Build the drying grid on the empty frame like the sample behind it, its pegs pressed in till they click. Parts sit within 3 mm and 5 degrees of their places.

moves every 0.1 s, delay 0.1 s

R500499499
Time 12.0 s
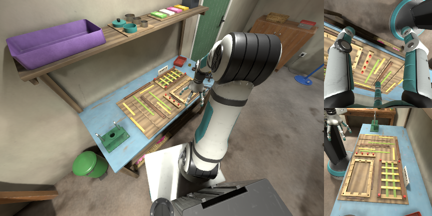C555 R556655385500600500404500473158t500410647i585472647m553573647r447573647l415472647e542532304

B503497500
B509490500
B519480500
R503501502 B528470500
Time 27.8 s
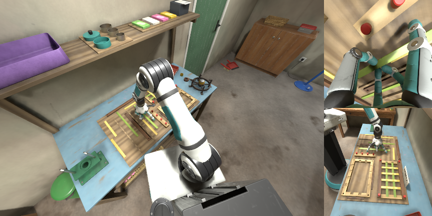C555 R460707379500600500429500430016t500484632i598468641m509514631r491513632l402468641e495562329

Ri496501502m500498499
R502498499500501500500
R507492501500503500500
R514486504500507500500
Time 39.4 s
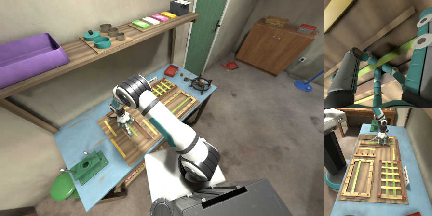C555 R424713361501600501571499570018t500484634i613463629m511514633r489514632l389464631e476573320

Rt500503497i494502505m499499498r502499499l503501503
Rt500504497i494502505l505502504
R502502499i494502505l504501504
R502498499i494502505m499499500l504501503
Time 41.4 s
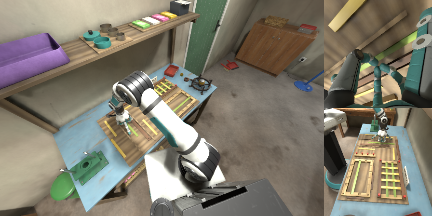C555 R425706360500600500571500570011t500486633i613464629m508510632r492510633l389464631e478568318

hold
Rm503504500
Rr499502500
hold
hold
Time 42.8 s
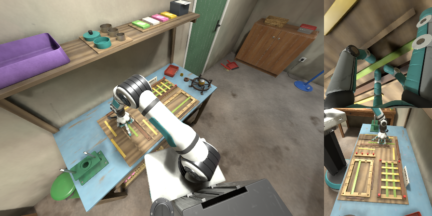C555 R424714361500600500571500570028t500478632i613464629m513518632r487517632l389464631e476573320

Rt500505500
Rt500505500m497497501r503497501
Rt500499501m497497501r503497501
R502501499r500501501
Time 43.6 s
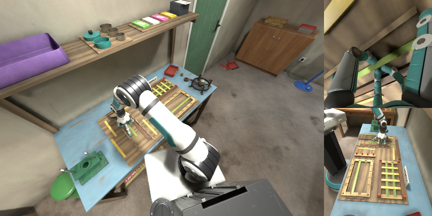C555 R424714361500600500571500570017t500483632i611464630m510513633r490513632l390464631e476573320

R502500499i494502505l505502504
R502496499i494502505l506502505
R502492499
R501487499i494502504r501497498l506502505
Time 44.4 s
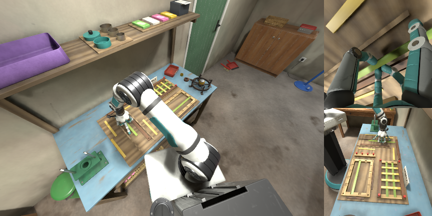C555 R425708360500600500571500570017t500484632i598468640m509513632r491513632l400468640e478569318

hold
R501498499
hold
R503496500
R506489502500498500500
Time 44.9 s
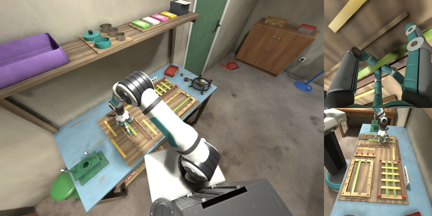C555 R425707360500600500571500570016t500484632i593470643m509513632r491513632l402468641e478568318

R514482506500495500500
R527480512500489500500r499497499
R538482519500484500500
R548485524500480500500
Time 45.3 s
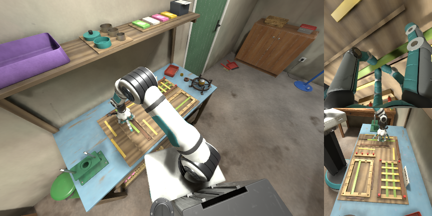C555 R431701363500600500565500576016t500484632i593470643m509513632r491513632l402468641e483563318

R553487527500478500500
R556489528500477500500
R556491528500477500500
R556494527500477500500
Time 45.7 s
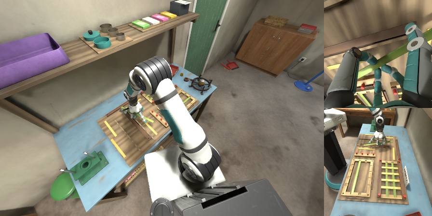C555 R451696374499600500539501592017t500484632i593470643m509513632r490513632l402468641e495556322

R556495527500477499500m501496498
R556496528500477499500
R556497528500476500500
R556499528501476500500
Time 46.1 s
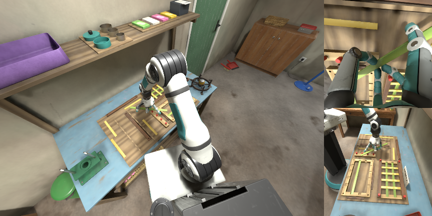C555 R475694386499600499506501600016t500484632i593470643m510512632r490512632l402468641e507554328

R556500528501477500500m500498500
R556502527500477500500
R556503527500477500500
R555504528501477500500
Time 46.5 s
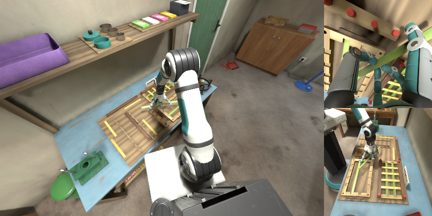C555 R498694398498600499472501596016t500484633i593470643m510512632r490512632l402468641e518555334

R553506526501477499500
R549508524501479499500
R542510521500482500500t500504497r500498500
R534513516500486500500
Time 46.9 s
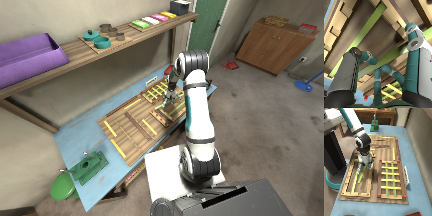C555 R520697410499600499443500582016t500484633i593470643m510512632r490512632l402468641e529561340

R525515511501490500500
R515515506501494500500
R506513503
R502507500500499499500
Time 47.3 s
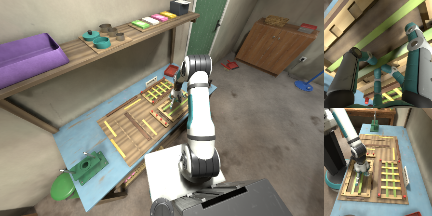C555 R531703415498600499430500572016t500484633i593470643m510512632r490512632l402468641e534567345

hold
R500499499m499499499
hold
hold
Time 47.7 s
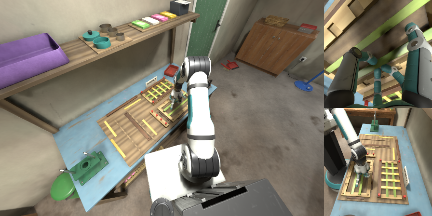C555 R531706416499600498429500571015t500484633i593470643m510512632r490512632l402468641e534569346

R498503500501500500500
R496506500
R497508499
R500506499
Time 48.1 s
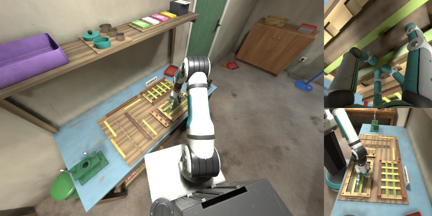C555 R530707416499600499429500571015t500484633i593470643m509512632r490512632l402468641e534570347

R502504500
R503503500
R503503498
R502503497
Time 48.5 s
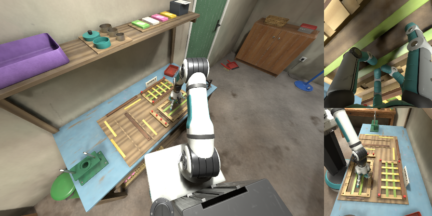C555 R531709416499600499429500571015t500484633i593470643m509512632r490512632l402468641e534571348

R501504498
R500503499t500503497m500499500l497499498
Rt500501499r500499500l499500499
R500500499t500499500m500500499r500501500l499500500
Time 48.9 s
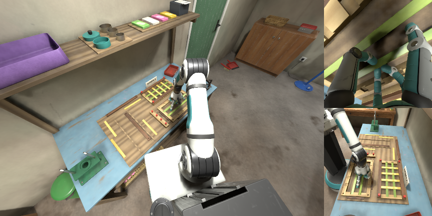C555 R531711416499600499429500571015t500484632i593470643m509512632r490512632l402468641e534572348

Rm500501500r499501500
Rt500499500m501501500l499500499
Rt500498500m501501500r499501500
Rt500496500i501500499m502503500r497503500l499499499
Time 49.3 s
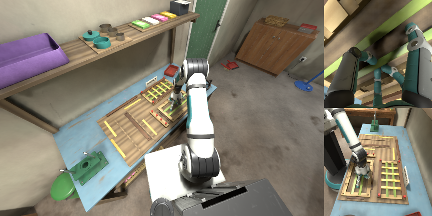C555 R531711416499600499429500571017t500483632i593470643m509513632r490513632l402469641e534572348

Rt500494500i507498496m503505500r497505500l494498496
Rt500496500i513496492l490496493
Ri512496492l490496492
Ri509497494l495498495
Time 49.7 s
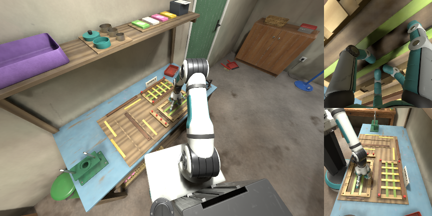C555 R531711416499600499429500571027t500477632i599468639m512517632r487517632l396467637e534572348

Ri507498495l496499496
Ri505498496m501501500r500501500l496499496
Ri504498496l496499496
Ri503499497
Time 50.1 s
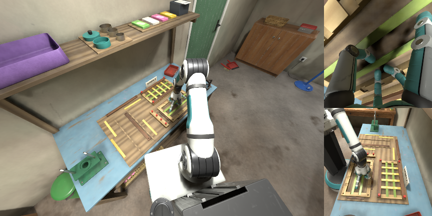C555 R531711416499600499429500571029t500477632i610465632m513518632r487518632l390464632e534572348

R500498499
R498490499
R493482499
R479480499
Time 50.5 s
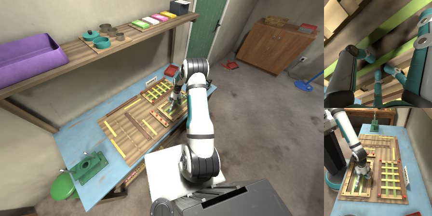C555 R530710415499600499429500571030t500477632i612464629m513519632r487519632l388464629e534571348

R464482498
R452486498
R448489498500501500500
R446492498
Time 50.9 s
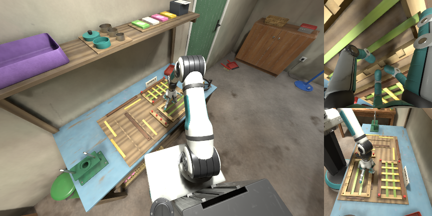C555 R517703415499600499429500571030t500477632i612464629m514519632r487519632l388464629e527567345

R446493498
R446494497500501500500
R446495498
R446497498
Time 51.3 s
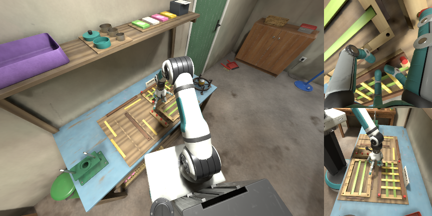C555 R494700414500600499431501572030t500477632i612464629m514519632r487519632l388464629e515568343

R446498498500501501500
R446499498
R447500498
R447502497501501501500
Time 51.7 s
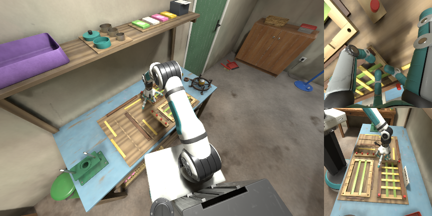C555 R470699414500600499431501573030t500477632i612464629m514519632r487519632l388464629e504573342

R447503498
R449503498
R453505498500500500500
R460506498
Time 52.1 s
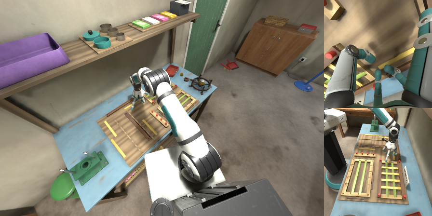C555 R448701413500600500432500573030t500477632i612464629m514519632r487519632l388464629e493582341

R467508498
R475508499501501501500
R483508499
R492504499
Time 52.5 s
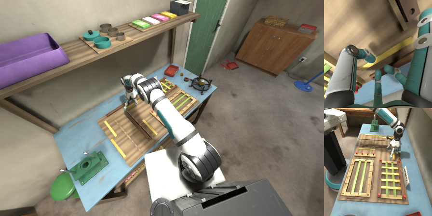C555 R433705413500600500433500574030t500477632i612464629m514519632r487519632l388464629e486594340

R499501499
hold
hold
R501505499
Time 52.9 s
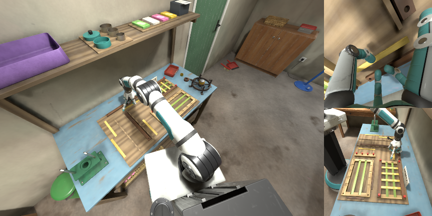C555 R430706413500600500433500574030t500477632i612464629m514519632r487519632l388464629e485596340

R501511499
R501515499
R502515500
R502512500
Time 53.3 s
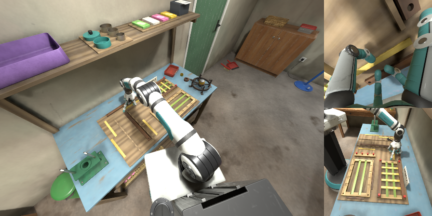C555 R430710413500600500433500574030t500477632i612464629m514519632r487519632l388464629e485599340

R502509499t500502500m500499500r501499500l499500500
Rt500505500m498497501r503496500
hold
R502503499499500499500t500504500m498497501r503496500
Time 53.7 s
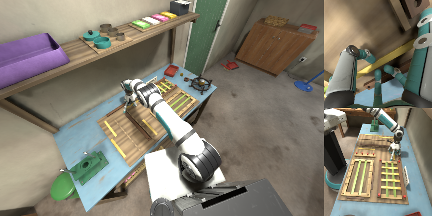C555 R430714413499600501433499574027t500479632i612464629m513518632r487517632l386463628e484602341

Rt500504500m497497501r503496500
Rt500504500m497498501r503496500
Rt500499500m500502501r501498500
Rt500501499i499500502m500500499r500499499l501500501
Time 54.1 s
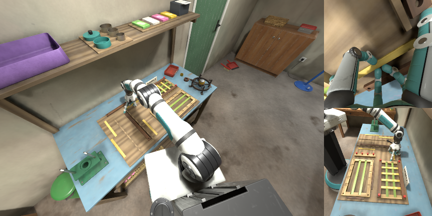C555 R430714413500600500433500574017t500483633i612464629m510514633r491513633l387464629e485603341

Ri497501503l504501503
R502496498t500503499i495501504m499499499r501498498l505501504
R502491498t500502499i494502505l504501504
R504481500500499500500i494502505l506502505
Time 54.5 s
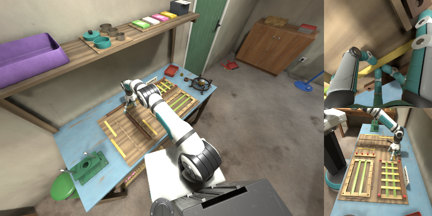C555 R430714413500600500433500574018t500483632i610464632m510514632r491514633l391465632e485603341

R510473501500496500500
R527471502500490500500i496502503m500498499
R543474504500484500500
R555478505500480500500
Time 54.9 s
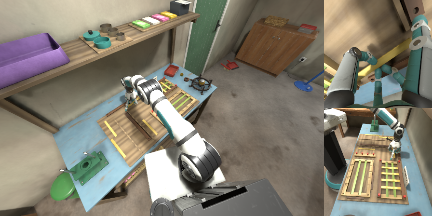C555 R435705413500600500428500569017t500484632i604466636m509514632r491513632l396466637e488592340

R560483505500478500500i499500501r500499500l502500501
R562486506500478500500
R562489506500477499500
R563491506500477499500
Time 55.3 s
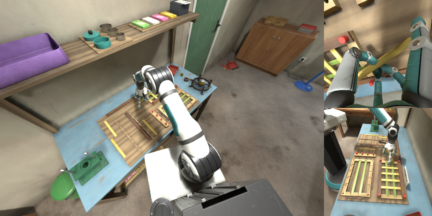C555 R459698416499600500410499544017t500483632i602467638m510514632r491513632l398467638e499577341

R563492506500476499500
R563494506500476500500
R563496505500477500500
R563497505500477499500
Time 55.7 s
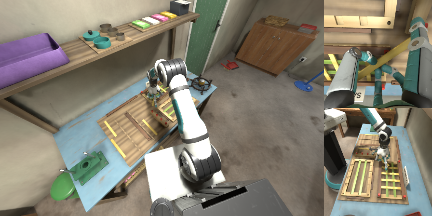C555 R485695419499600500401499510017t500483632i602467638m510514632r491513632l398466638e512569343

R563498506500476499500
R563500506500476499500
R563502506500476499500
R562504506500477500500
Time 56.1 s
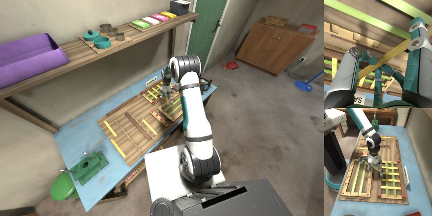C555 R512695422500600500403500476017t500483632i602467638m510514632r491513632l398466638e525566344

R561506505500477500500
R557507504500479499500
R550508504500481499500
R541511503500485500500
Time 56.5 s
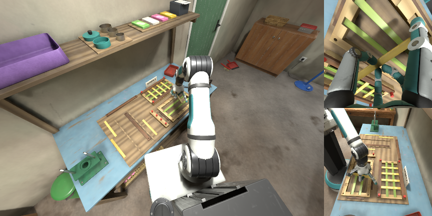C555 R537697424500600500416500446017t500483632i602467638m510514632r491513632l398466638e537569346

R532514503500488500500
R521514501501492499500
R511513500501495499500
R504507499
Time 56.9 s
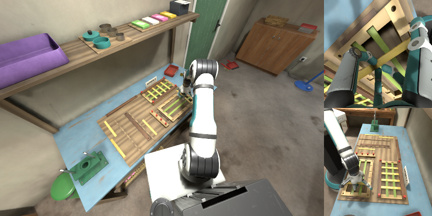C555 R551703426500600500428500431017t500483632i602467638m510514632r491513632l398466638e544574349

R501502499
hold
hold
Rt500502499m501498500r499498500l500501500
hold
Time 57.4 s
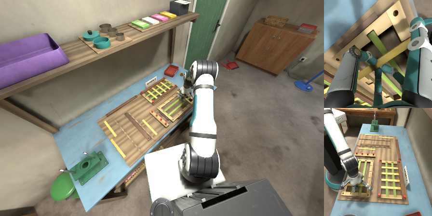C555 R552705426500600500429500430017t500483632i602467638m510514632r491513632l398466638e544575349

R499499499
hold
hold
hold
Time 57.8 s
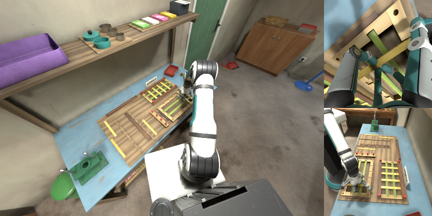C555 R552705426500600500429500430017t500483633i602467638m510514632r491512633l398467638e544575349

R498489499500501500500
R494480498500503500500
R479479497500508500500
R464483495500513500500
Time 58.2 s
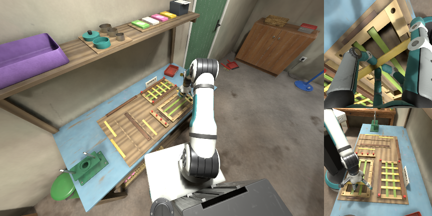C555 R550700426500600500426500432017t500483633i602467638m510514632r491512633l398467638e543572348

R453488494500517500500
R450492494500519500500
R448495494500519501500
R448496494500519501500
